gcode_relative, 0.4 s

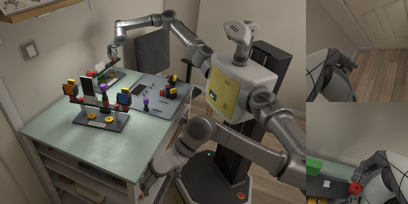R 499 -766 139, -1 0 -100, 30 -95 0, 28, tips 15 30 133, 26 73 135, 7 74 135, -11 44 65. L 602 339 234, 0 0 -100, -100 0 0, 104, tips 9 10 133, 25 -112 135, 6 -113 135, -11 -113 131. Base. Camera 785 713 872, -30 -74 -61, -93 38 0

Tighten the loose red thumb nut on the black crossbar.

T1 G91 G1 X0.0 Y-0.2 Z-0.6 A-0.1 B0.2 C30.3 S21.5
T1 M100 (thumb) 0.7 10.2 -2.2
T1 M100 (index) -1.2 -6.5 -0.5
T1 M100 (middle) -0.5 -4.7 -0.7
T1 M100 (ring) 0.0 -0.5 3.5
T2 G91 G1 X0.3 Y-0.3 Z-0.1
